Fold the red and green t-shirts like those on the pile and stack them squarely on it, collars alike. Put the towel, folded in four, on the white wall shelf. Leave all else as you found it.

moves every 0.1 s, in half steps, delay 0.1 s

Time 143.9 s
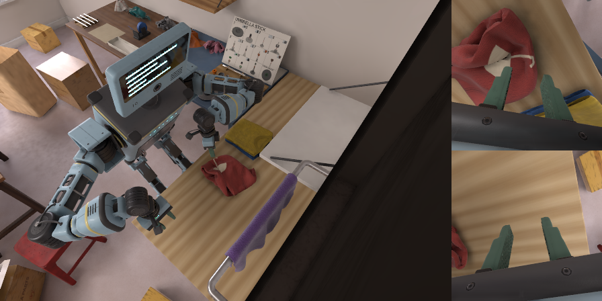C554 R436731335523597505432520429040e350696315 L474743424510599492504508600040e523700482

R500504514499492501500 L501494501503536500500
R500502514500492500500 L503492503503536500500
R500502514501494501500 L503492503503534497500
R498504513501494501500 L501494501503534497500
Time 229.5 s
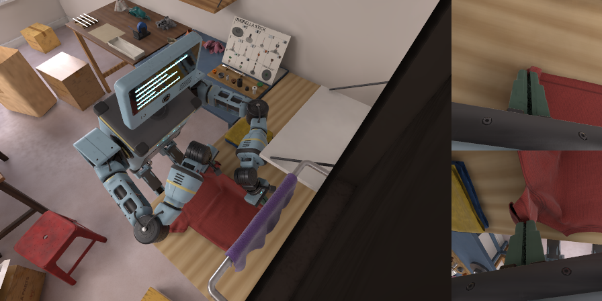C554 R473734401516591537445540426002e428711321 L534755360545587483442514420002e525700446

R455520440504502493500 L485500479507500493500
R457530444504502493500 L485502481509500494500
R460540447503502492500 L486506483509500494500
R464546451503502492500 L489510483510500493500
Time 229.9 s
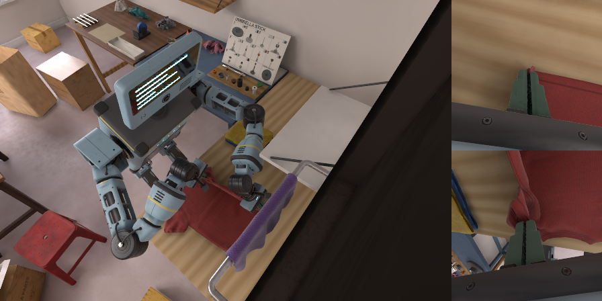C554 R464739388522589541446546429002e409716311 L530755356549586488442522421002e521700438

R468554459504502493500 L489512483509500492500
R472560463506502492500 L487514484507500493500
R478560471506502492500 L489516486509500494500
R485558479504502493500 L490518487509500494500
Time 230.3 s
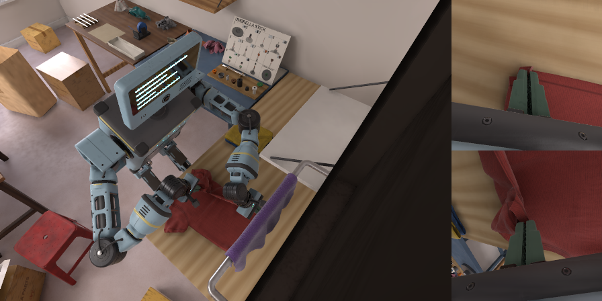C554 R457751380529585543449552432002e389724306 L528758352554584493444529423002e516700431

R490552487504502493500 L493520490509500494500
R493544493503502492500 L496520493507500493500
R496526496 L496512496504500496500
R499508499501500499500
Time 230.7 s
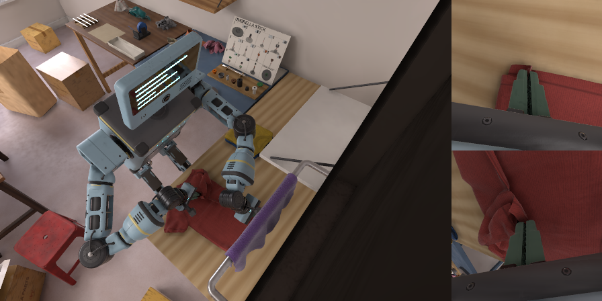C554 R455761377534582545451557434002e376729307 L526762350557582498445536425002e511703426

hold
hold
hold
hold
R509484494503498503500
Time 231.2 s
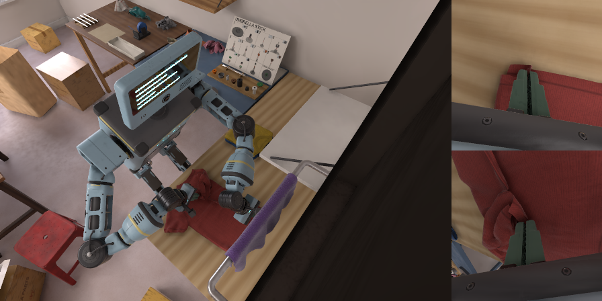C554 R455761377534582546451557434002e375729307 L526762350557582498445536425002e510703425

R517472489507494507500 L500502497
R520476483508492509500 L500502494501500499500
R516490479508492509500 L499502493503500497500
R512502475508492509500 L497502494503500497500
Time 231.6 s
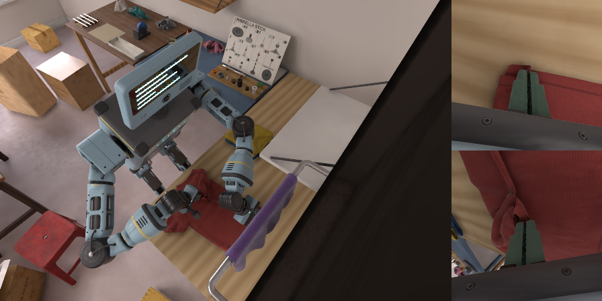C554 R459757374528582551451558435002e378727306 L526763349558582499446537425002e509703425

R507512476507492510500 L497502494503500497500
R502520482504494507500 L499502496506500497500
R497524489503496503500e494500500 L499502496
R497516494 L497502497501500499500
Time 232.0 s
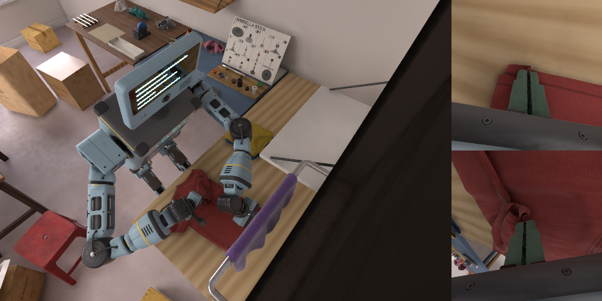C554 R460760370521581555451558435002e380728306 L526763348559581501446541426002e507703422

hold
hold
hold
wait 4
R500500500500500500510 L500500500500500500510
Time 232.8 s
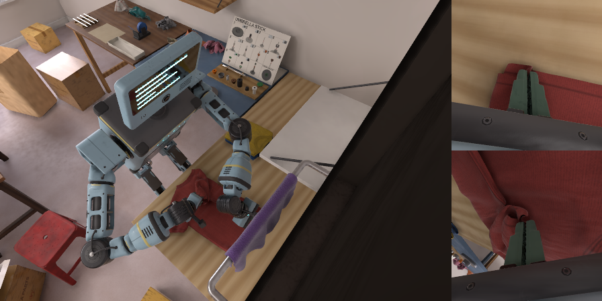C554 R460761369521580556451558434002e379727306 L525763348560580501447541426002e506704422

hold
hold
hold
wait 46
R500500500500500500510 L500500500500500500510
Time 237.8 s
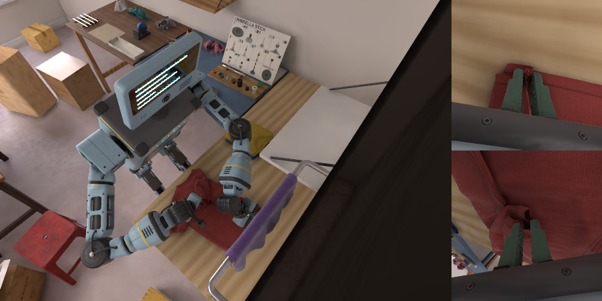C554 R460761369521580556451558434012e379727306 L525763348560580501447541426012e506704422

hold
hold
hold
hold
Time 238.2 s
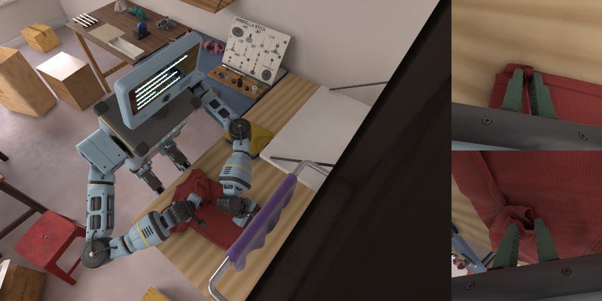C554 R460761369521580556451558434022e379727306 L525763348560580501447541426012e506704422

hold
R500500500500500500504 L500498500500500500504
R499494496 L496494499
R496486490501500501504 L490488498500500500504
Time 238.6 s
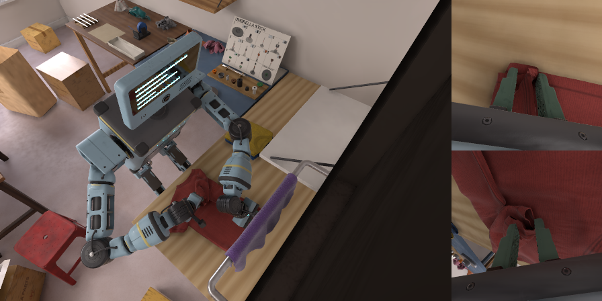C554 R460761369521580556451558434026e379727306 L525763348560580501447541426026e506703422

R493478484 L483478500
R495474483500500500500 L480474500
R497482489 L486482500
R499494496
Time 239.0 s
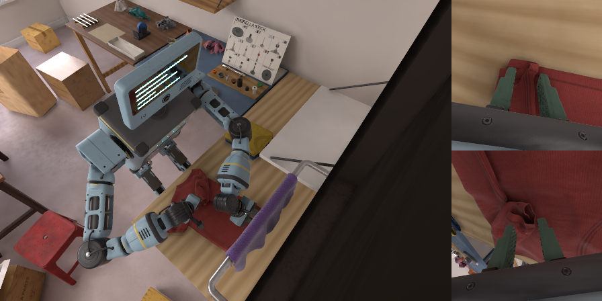C554 R459757366520580556451558435030e377725305 L522759348560580501447541426030e506701421

hold
R500500500
R497498500499500501510 L500498500500500500510
R489484497491500503500 L490486496494498503500
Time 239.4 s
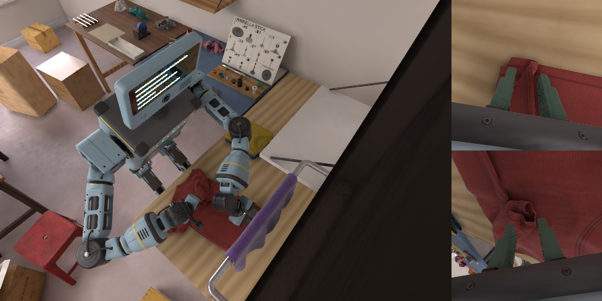C554 R458756366520580556451558435030e377725305 L522758348560580501447541426030e506701421

R477470494484498507500 L482474493490498507500
R473464493482498507500 L479470493487498510500
R475464491482498507500 L480474491486498508500
R476466487482498510500 L482478490486498508500
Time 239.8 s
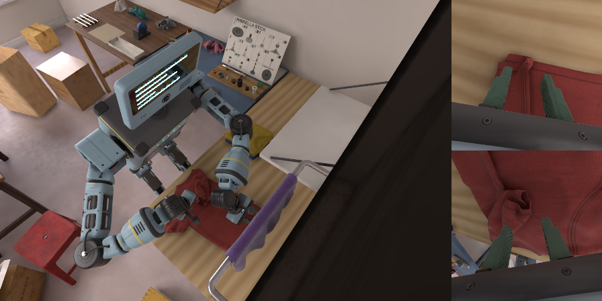C554 R454750365516587547450548428040e378720304 L518753346556583496446533423040e507699422

R479466484482496510500 L487482490487496510500
R483468483483496508500 L490486490489494508500
R483468480483494508500 L492490491490496507500
R483468477482494507500 L493492490489496506500
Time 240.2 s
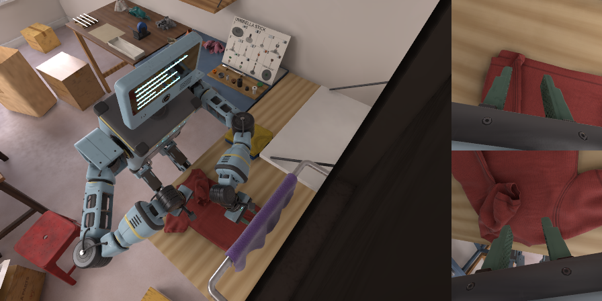C554 R449743361509593535449534421040e381714302 L515749344551586490447522418040e509697424

R485470479482494507500 L494494491489494506500
R485470479483494508500 L494496491490494507500
R483472477483494508500 L496496493491494506500
R482472476482494507500e510466499 L497496494491494506500
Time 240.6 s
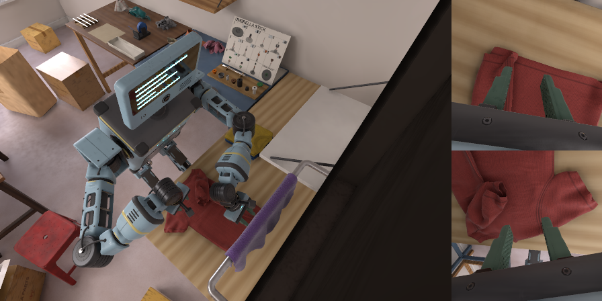C554 R446736356503598522451521415040e384708302 L514748342547587485449513415040e510697425

R482476479483494508500e506458497 L497498497491494506500
R489484486489496506500 L499498499494496503500
hold
hold
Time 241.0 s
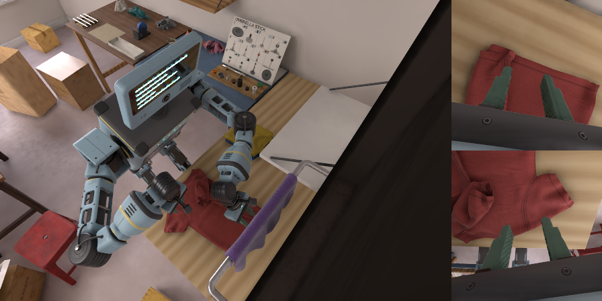C554 R443732352498599512454510412040e385702301 L513747342545587482452507413040e511698425

hold
B500500499
B500500489
B500500471
B500500455
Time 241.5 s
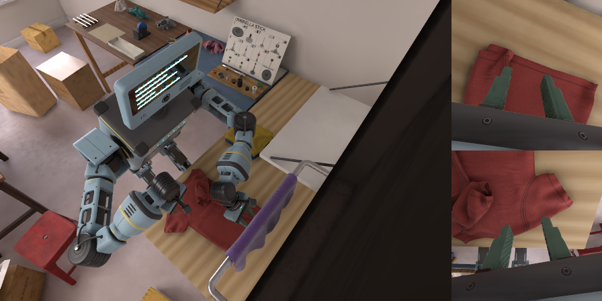C554 R442732352498599512453509412040e384701301 L512747340545587482451507413040e510698424

B500500449
B500500454
B500500469
hold
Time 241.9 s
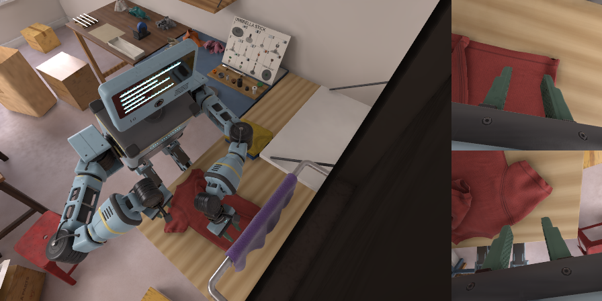C554 R428732346500599512441510420040e364701305 L496747325542587476439507421040e506698409

hold
hold
hold
hold
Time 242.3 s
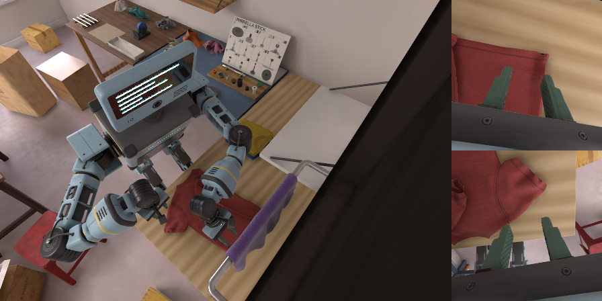C554 R427732346500599512439510421040e361702305 L494747323542587475438507422040e505698406

R500506494497492500500e497492500 L501502493
R502514490494482500500e493484499 L504504487499498501500
R502520487493478499500e494492500 L503508486
R500522489493478499500 L503510486499498501500
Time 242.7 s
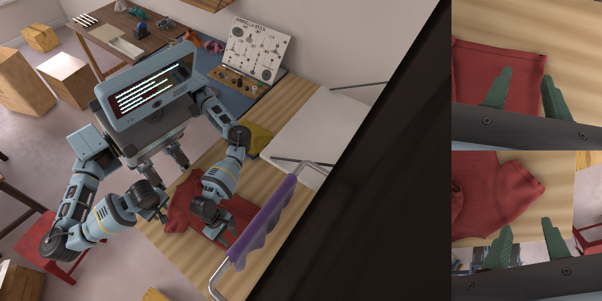C554 R427734345500600510445508417040e361700305 L494748322541587475438507422040e505698406

R500526489494480500500 L503510486499498501500
R502530490494480500500 L502514484
R502532490493478499500 L502514484500500503500
R500534492493478499500 L502514487499498504500
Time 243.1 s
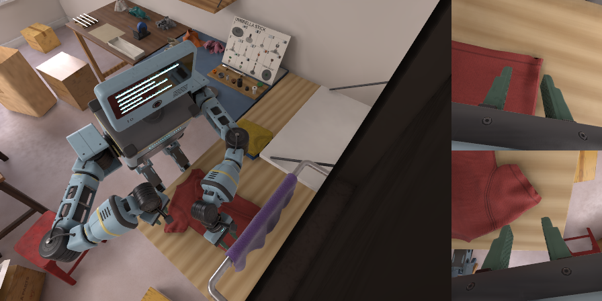C554 R427739342499600505458504409040e360702305 L495750319541588475439506421040e502699404

R500536492496480499500 L502514487
R501538493496480499500 L502516487499498501500
R503542492496478499500 L503520489497498500500
R503546492497478500500 L502524490496500501500
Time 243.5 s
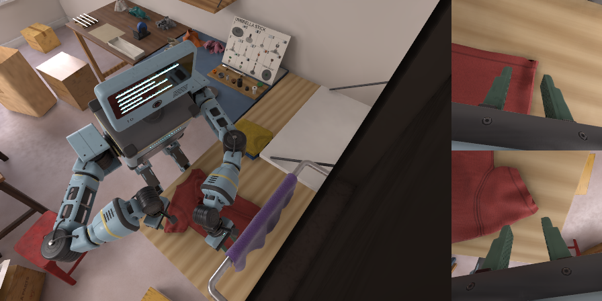C554 R427747340500600501474501404040e359706306 L495753316539588475440504420040e499701403

R501554493500478500500 L500526489496502504500
R500552494500480500500 L500524489
R499534496500488500500 L500516492499500501500
L500506497
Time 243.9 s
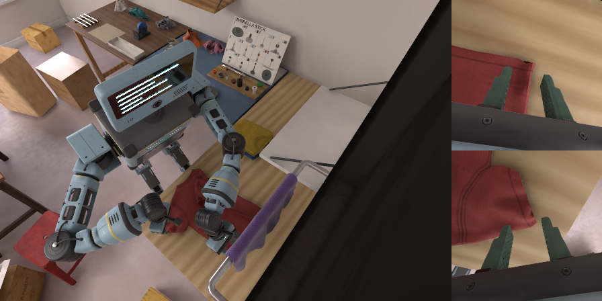C554 R428758339500600500490500401040e358711307 L496759314538588472440501420040e498704402

hold
hold
hold
hold
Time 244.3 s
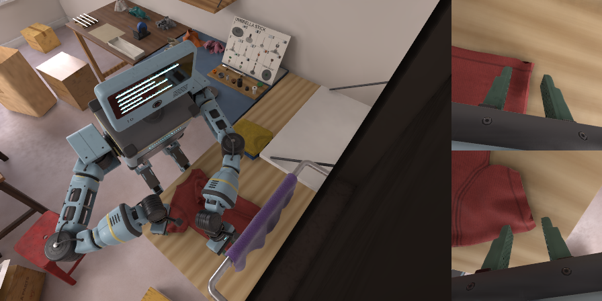C554 R427759339500600500491500400040e357711307 L496760313537588472440500420040e498705402

R500502500 L500502500
R500506500 L500506500
R500510500 L501508499
R500512500 L501510499
R500512500 L500510500
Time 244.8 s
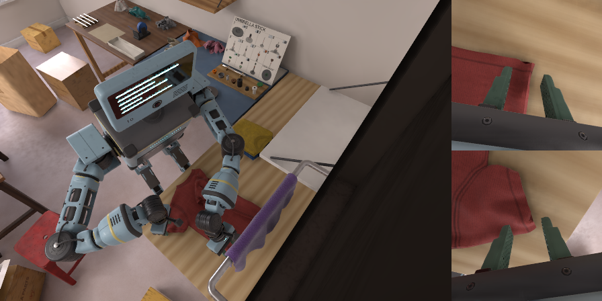C554 R427761339500600500491500400040e357712307 L496761313537588472440500420040e498705402

R500512500 L500510500
R500512500 L501510499
R500512500 L501512499
R500510500e500498500 L500510500
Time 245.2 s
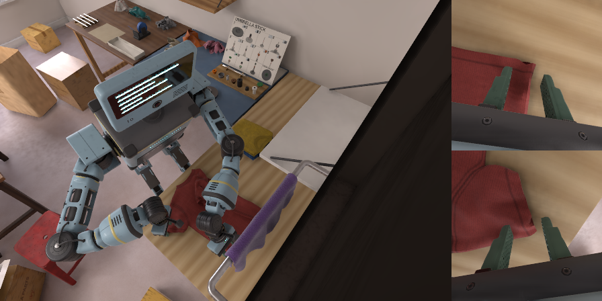C554 R427764339500600500491500400040e357713307 L496763313537588472440500420040e497706402

R500510500e500500500 L500510500
R500510500e500502500 L501510499
R500512500 L501510499
R500508500 L501506499
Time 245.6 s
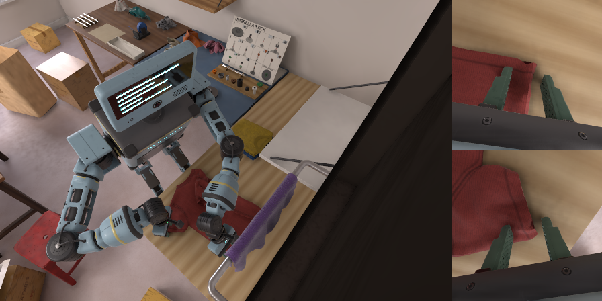C554 R427766339500600500491500400040e357714307 L496765313537588472440500420040e497708402

L500504500
R500498500 L500500500
hold
hold
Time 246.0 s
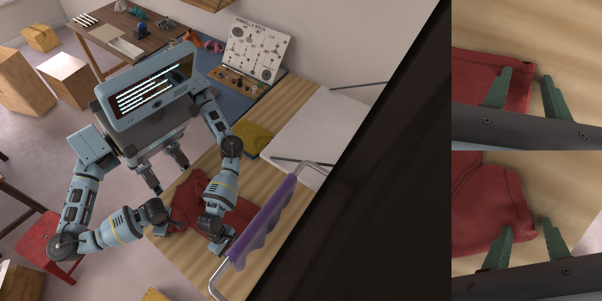C554 R427766339500600500491500400040e357714307 L496765313538588472440500420040e497708402

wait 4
R500502500 L501502501
R500504500 L503504500
R500506500
R500506500500500500494 L501502501500500500494
R500506503 L501504501
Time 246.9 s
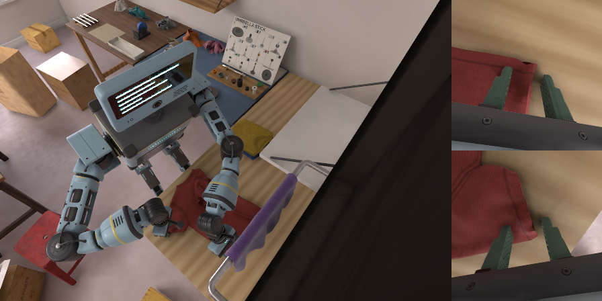C554 R427767339500600500491500400040e357714307 L496765313537588472440500420040e497708402

R500506503500500500494 L504504501500500500493
R501504504 L504504501
R500504503499500501491 L506504503500500500490
R501504504 L504504504500500500490
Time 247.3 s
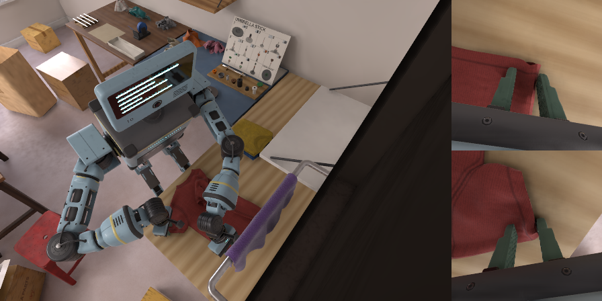C554 R428767340501600500491500400028e357714307 L497765313538588472440500420029e498708402

R500504503499500501496 L503504503500500500497
R500506506 L504504504
R500504506500500500494 L504504504500500500494
R500504506 L506506503
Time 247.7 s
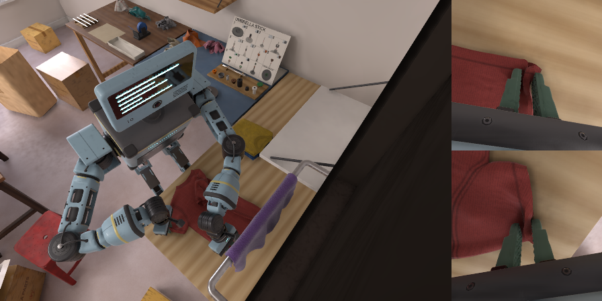C554 R428767340500600500491500400015e358715307 L497765314538588472440500420016e499708403

R500506503500500500497 L504506501500500500497
R500504506 L504504504
R500506506 L504504504501500501495
R500506506 L504506504
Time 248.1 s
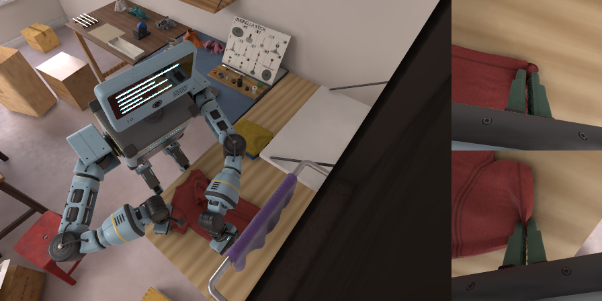C554 R428767341500600500491500400004e358715307 L498765315538588471440500420005e500708404

R500504506
L504504501
hold
hold
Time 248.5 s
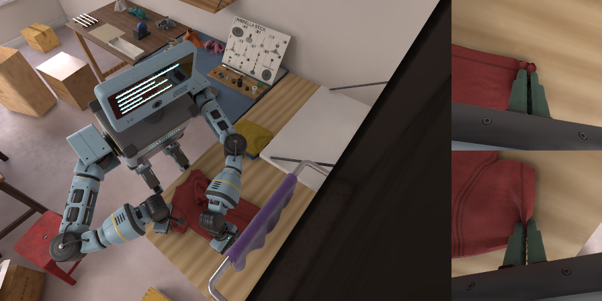C554 R428767342500600500492500400004e359715307 L498765315538588472440500420002e501708404

hold
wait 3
R503486503500506503500 L503494503499498501500
R504464504499512504500 L504482504496498501500
R508448509497516503495 L504476504493500504500
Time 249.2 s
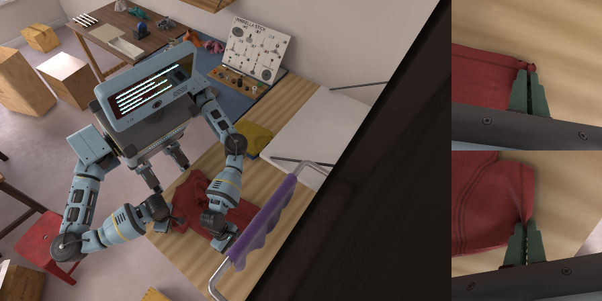C554 R428765342499600499489499401004e359715307 L499764316537588471441499420002e501708404

R510442513494518503500 L506480506494500506500
R515438519493520504500e547464493 L507482507493500507500
R520436523493522504500e557442495 L508482509491500506500
R525440531493522504500e562426498 L511482511491500506500
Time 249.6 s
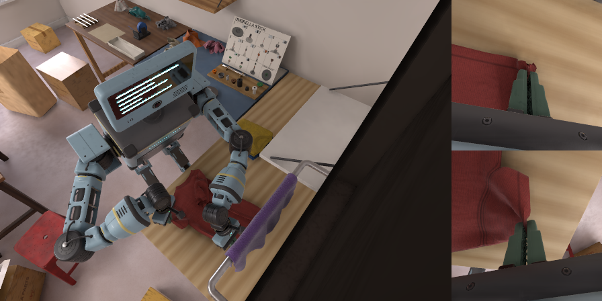C554 R431752346496600495475495403004e367709306 L500760317534588467441492420002e506706408

R529446536493522504500e566418505 L510484513493500507500
R533452540491522503500e572424514 L511486514493500507500
R536458546491522503500e576430521 L513490516491500506500
R538466550491522503500e576438526 L514492517491500506500
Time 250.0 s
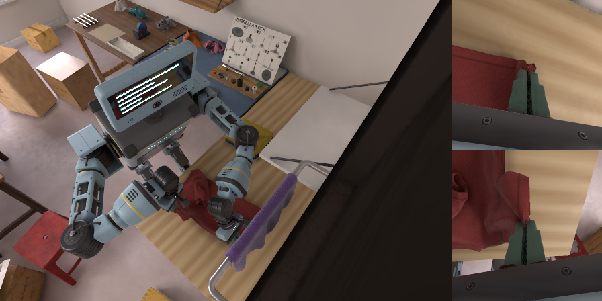C554 R437741354492599490459488409003e382692307 L502757320530587462441485420002e512705413

R539472551491522503500 L514492517491500506500
R543482553493522501500e579468538 L513492516491500506500
R543494556493522501500e577464545 L513504519494500506500
R543498556490522501500e572452550 L515500519493500507500
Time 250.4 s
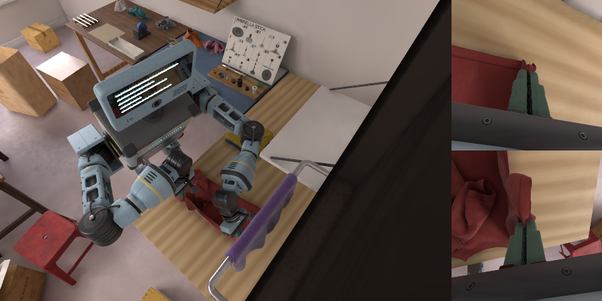C554 R446735365488598486445481418003e399682314 L505755324527586456442478421002e518705419

R543506556489522500500e573470555 L514504520493500507500
R542514554490520498500e569488553 L514504517491500506500
R540524553492520500500e564500552 L513508516491500506500
R539532549492522500500 L513510516491500506500
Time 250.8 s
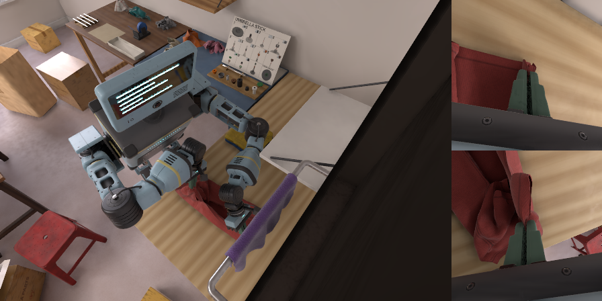C554 R455738377485597480433475430003e414675326 L508756328523585452443471423002e524708425

R536538546489522500500 L513512516491500506500
R532546541489520500500 L511514514491502506500
R528552537490520498500 L510516513493502507500
R524554530490520498500 L510518513494500506500
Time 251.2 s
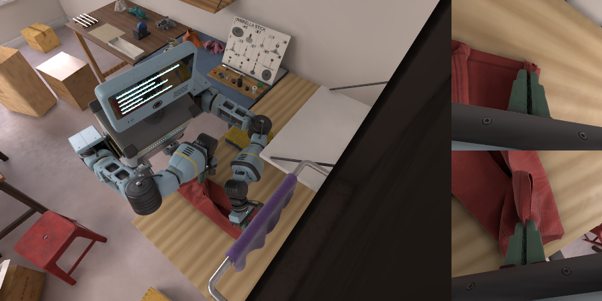C554 R462747387480595475423469444003e427678337 L511759331519582446444464425002e527711432

R518552524490518498500 L507518510493500504500
R514550517492516497500 L507518507493500504500
R510544513493514499500 L504516504494500506500
R506528506494510500500
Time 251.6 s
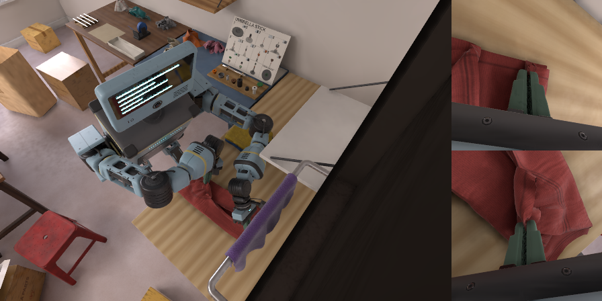C554 R466758391478593471416467457003e435685346 L513762333516580443446459427002e529714437

L500502500
hold
hold
hold
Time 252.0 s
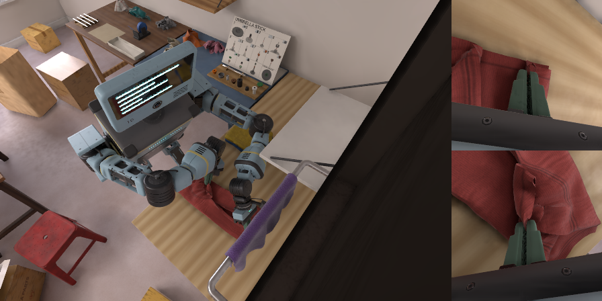C554 R466760392477593470415466460003e436687348 L513763333515580442446458427002e530715438

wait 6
R500500500500500500510 L500500500500500500510
hold
hold
R500500500500500500497 L500500500500500500497
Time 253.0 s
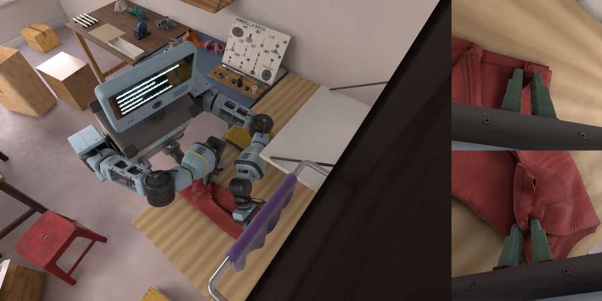C554 R466760392477593470415466460013e436687348 L513763333515580442446458427012e530715438

hold
hold
R500500500500500500513 L500500500500500500513
hold
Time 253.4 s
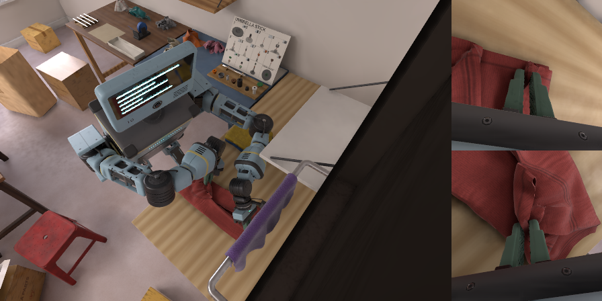C554 R466760392477593470415466460012e436687348 L513763333515580442446458427010e530715438

hold
hold
R500500500500500500504 L500500500500500500504
R500494503 L499496504
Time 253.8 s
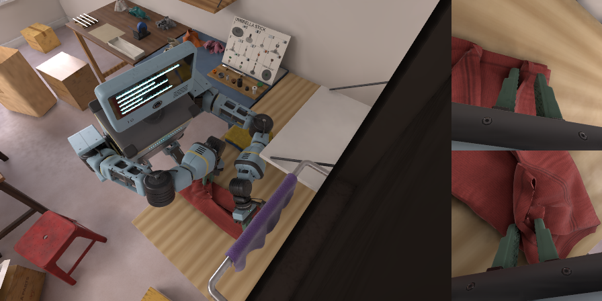C554 R466760392477593470415466460026e436687348 L513763333515580442446458427026e530715438

R503486506500500500504e501504501 L498490510500500500504
R506476509e500514497 L498478516
R508470509e501518499 L496472518
R506478506 L496480513
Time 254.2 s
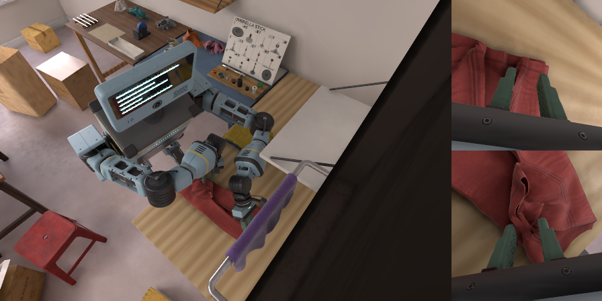C554 R467756393477593470415466459030e436688348 L512760335515580442446458427030e531714439

L497494506
hold
hold
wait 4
R501488499504504496505 L503488506501494507505
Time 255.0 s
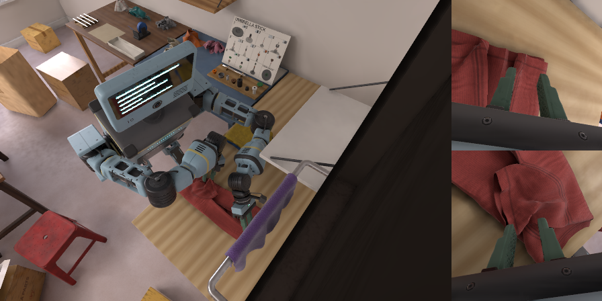C554 R468754394477593470415466460030e436689348 L512758337515580442446458427030e532713441

R503478497507510490500 L503476511503488514500
R503472494509512489500 L504470513503486517500
R503476494509512489500 L504474513504486516500
R506478494509512489500 L503478511504486516500
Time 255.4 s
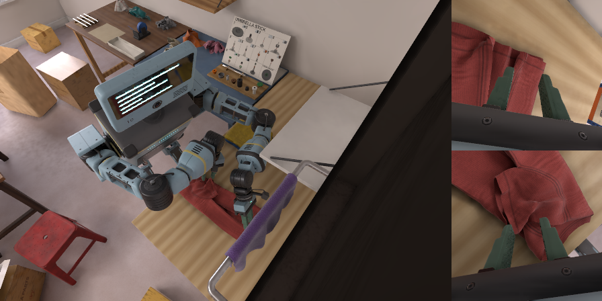C554 R468750393482595477411474464035e434687344 L512754339512582445457454422035e532711442

R506482492509512489505 L501482510503488517505
R506486492509512489500 L501486507504488516500
R506488489509514489500 L501490507504486513500
R503490483510516490500 L499494507504488513500
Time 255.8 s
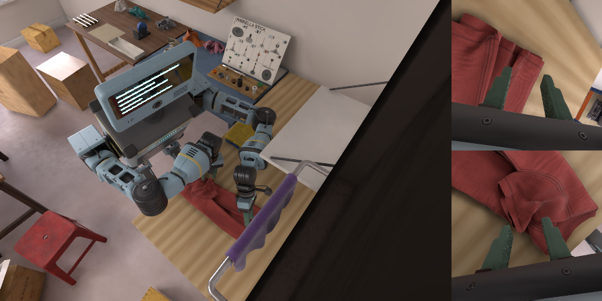C554 R469746391488598484406484471040e430685339 L513750341507585448470452417040e533710443

R502492479511516492500 L499494507504488513500
R499492473510516490500 L500494506504488513500
R498492466510516490500 L500496506504488510500
R496494462511516492500 L500496506504488510500
